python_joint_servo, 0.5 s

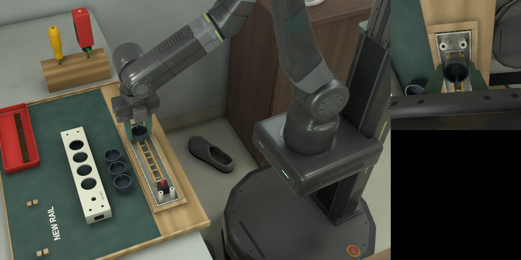R joints 7 33 86 0 61 87, 534 -125 45, 0 0 -100, -100 8 0, 41. Torso joints 302. Camera 789 701 910, -32 -63 -71, -89 45 0
arm.servo_j([0.124, 0.582, 1.499, -0.002, 1.059, 1.524])
arm.gripper.move(0.041)
torso.move(0.302)

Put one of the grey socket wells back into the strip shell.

arm.servo_j([0.124, 0.582, 1.498, -0.002, 1.061, 1.524])
arm.gripper.move(0.054)
